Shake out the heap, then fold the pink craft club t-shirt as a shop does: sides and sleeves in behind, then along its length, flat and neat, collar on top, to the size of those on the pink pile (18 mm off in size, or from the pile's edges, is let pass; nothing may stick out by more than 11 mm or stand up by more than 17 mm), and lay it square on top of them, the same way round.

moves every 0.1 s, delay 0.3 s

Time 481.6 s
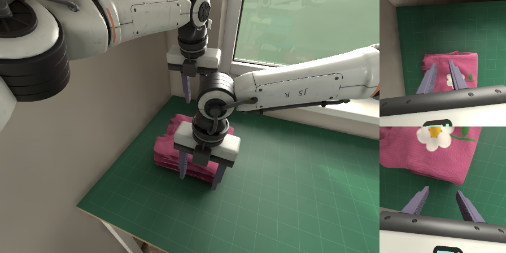C541 R508608314492600503594508467076e585520296 L508582370506598520596500473034e459516297 E500542

R499504502
hold
hold
R500500500
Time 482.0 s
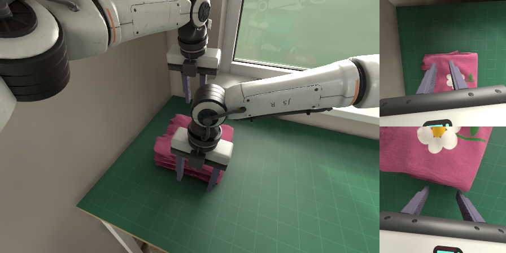C541 R507613316492600503594509467076e582524298 L508582370506598520596500473034e459516297 E500542

hold
R500500501
hold
R501500502
R501500503e501496499
R502500503
R501500504
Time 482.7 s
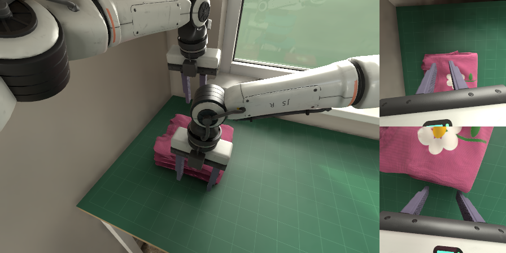C541 R507613316492600503594509467076e582524298 L508582370506598520596500473034e459516297 E500542

R502500504
R502500504
R502500504
R501500504
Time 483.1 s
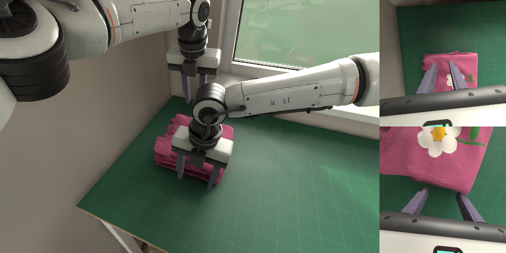C541 R507613318492600503594509467076e582523298 L508582370506598520596500473034e459516297 E500542

R501500504
R501500504
R502500504
R502500504
